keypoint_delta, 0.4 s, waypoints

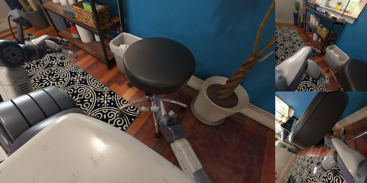R 40 578 345, -87 14 47, 48 16 86, 96, tips 15 -12 123, 18 104 124, 4 106 125, -13 107 122, -28 104 102. L -283 316 444, 65 62 44, 58 -3 -81, 96, tips 15 12 123, 21 -106 124, 4 -106 125, -13 -107 122, -28 -104 102. Camera 987, 0 82 58, 100 0 0

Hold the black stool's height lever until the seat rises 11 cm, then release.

R500468501500501499500497500t500500500i506502500 L500500500
